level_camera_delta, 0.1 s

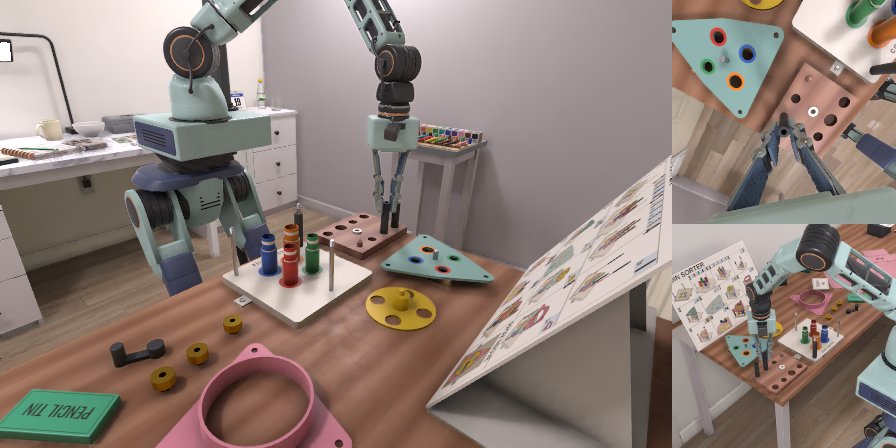R 117 281 760, 0 100 0, -99 0 -11, 17. Base. Camera 1153, 1 40 91, 100 -2 0

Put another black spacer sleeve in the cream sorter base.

R490462482500500500496 B500500500
